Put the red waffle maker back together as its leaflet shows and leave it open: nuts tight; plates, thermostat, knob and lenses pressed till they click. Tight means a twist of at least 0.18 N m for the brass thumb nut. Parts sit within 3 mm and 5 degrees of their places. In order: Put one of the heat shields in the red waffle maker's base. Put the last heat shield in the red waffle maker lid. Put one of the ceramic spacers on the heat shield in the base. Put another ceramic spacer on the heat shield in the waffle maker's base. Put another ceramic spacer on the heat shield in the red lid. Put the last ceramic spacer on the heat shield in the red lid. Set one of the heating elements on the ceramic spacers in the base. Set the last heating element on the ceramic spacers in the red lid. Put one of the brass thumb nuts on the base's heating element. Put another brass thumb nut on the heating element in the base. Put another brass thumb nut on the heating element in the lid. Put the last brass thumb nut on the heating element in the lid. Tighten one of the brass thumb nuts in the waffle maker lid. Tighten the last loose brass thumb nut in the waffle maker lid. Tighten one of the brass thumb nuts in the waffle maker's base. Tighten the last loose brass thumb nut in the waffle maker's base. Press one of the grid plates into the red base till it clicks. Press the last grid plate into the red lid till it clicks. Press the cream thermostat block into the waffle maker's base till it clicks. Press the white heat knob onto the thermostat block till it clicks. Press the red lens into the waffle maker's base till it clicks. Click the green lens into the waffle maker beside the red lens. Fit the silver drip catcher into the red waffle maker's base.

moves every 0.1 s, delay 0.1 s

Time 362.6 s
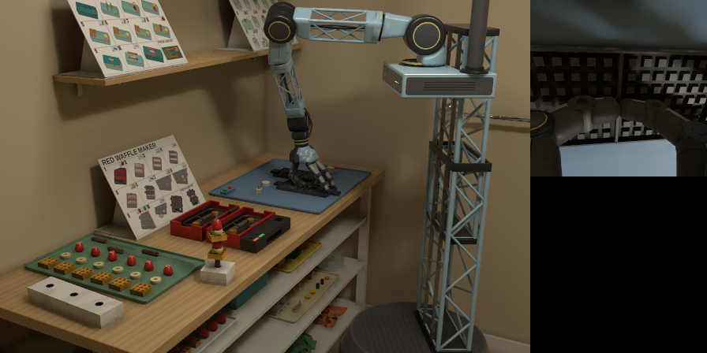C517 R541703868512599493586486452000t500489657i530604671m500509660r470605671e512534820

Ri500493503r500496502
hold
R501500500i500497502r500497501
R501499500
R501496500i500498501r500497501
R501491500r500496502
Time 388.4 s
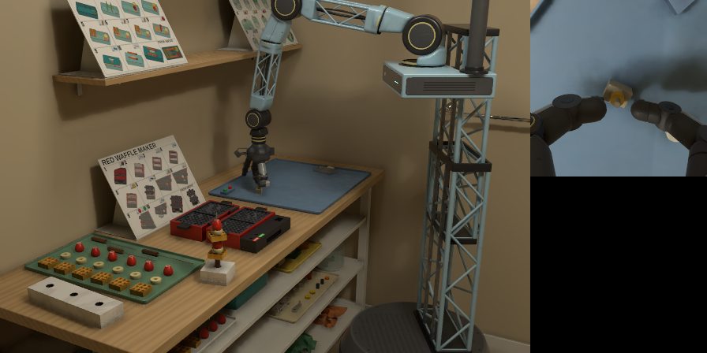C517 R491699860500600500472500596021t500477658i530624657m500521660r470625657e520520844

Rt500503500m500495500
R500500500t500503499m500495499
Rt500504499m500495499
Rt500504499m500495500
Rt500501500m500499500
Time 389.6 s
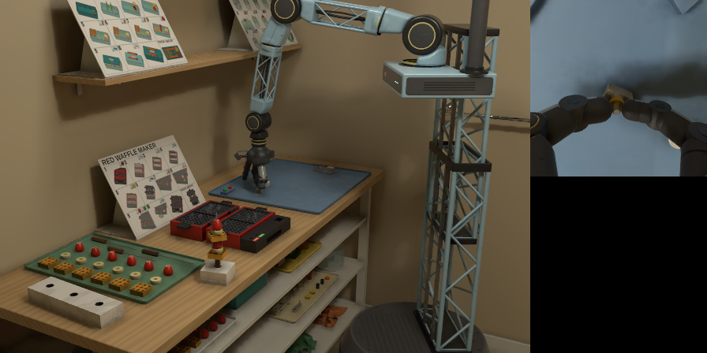C517 R491700860500600500472500596009t500481658i530617663m500513660r470617663e520521844

R500486499i500496503m500492496r500495503
R501476496500501500500t500506497i500496503m500491496r500496503
R503468482500502500500i500497502m500490495r500497502
R506466465500504499500t500507496i500496502m500489494r500497502
R508473448500505499500t500508496i500496502m500488494r500496502
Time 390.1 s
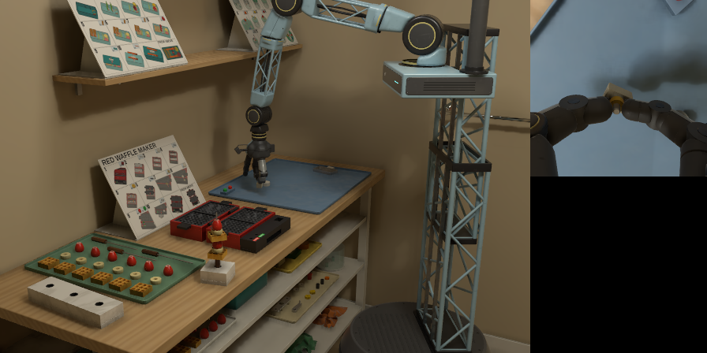C517 R492690856499600500474500596008t500482658i530610668m500513660r470611668e521508838

R510482439500506499500
R512490435500507500500t500509496i500497502m500487493r500497502
R512493434500507500500t500509495i500497502m500486492r500497502
R512496433500507500500t500510495i500496503m500485492r500496502
R512497433500507499500t500510494i500496502m500484491r500496502
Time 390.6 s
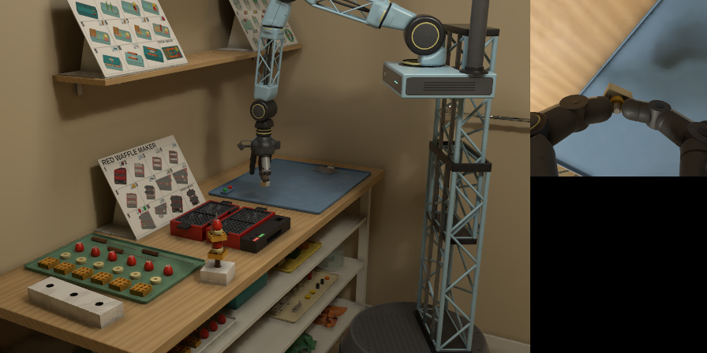C517 R497682824500600500485500599008t500482658i530605671m500513660r470605671e519500814

R511498434500507499500
R512497435500507500500t500511494i500497502m500483490r500497502
R512497434500507500500t500512493i500497502m500482489r500496502
R512497434500507500500
R511498434500506500500i500496502m500480488r500496502
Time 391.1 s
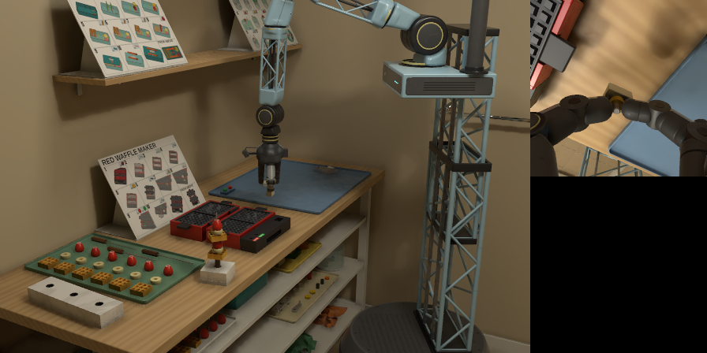C517 R503681790500600500498500600008t500482659i530600674m500513661r470600674e520498785

R512498435500506500500
R512501439499506500500t500513493i500496502r500497502
R510506446499506500500
R506513465500504500500
R502516482
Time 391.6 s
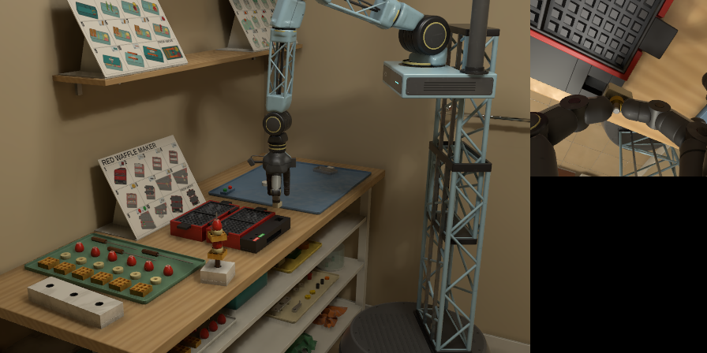C517 R509682760500600500509500600008t500482659i530596676m500513661r470596676e527500759

R501512495
hold
hold
hold
R500500499
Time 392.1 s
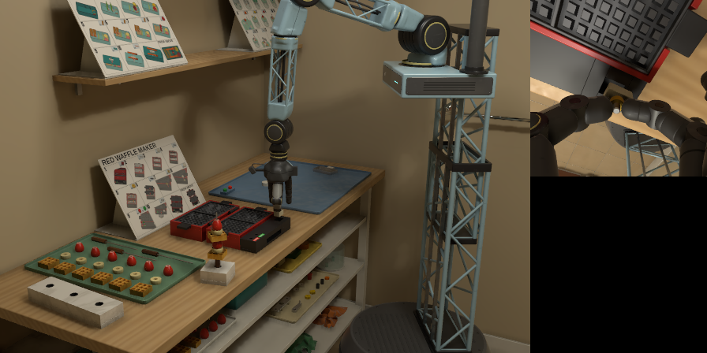C517 R509686757500600500510500600008t500482659i530596676m500513661r470596676e526503758

R500502499
R500504498
R500505498500499500500
R500505497
R500505498500499501500
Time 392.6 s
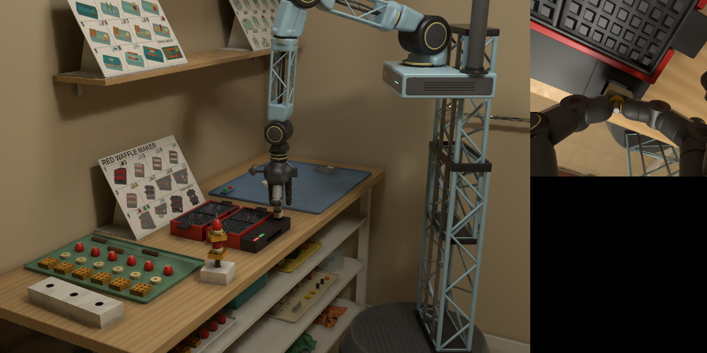C517 R509688756500600500509500600008t500482659i530596676m500513661r470596676e526505757

R500506499500499501500
R500506500
R500506501
R500505500
R500506500
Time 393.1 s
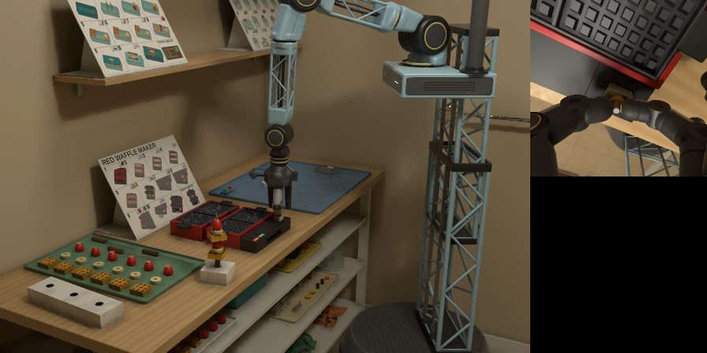C517 R509691756499600500508500600008t500482659i530596676m500513661r470596676e524508758

R500506500
R500506500
R500506500
R500506500
R500505500
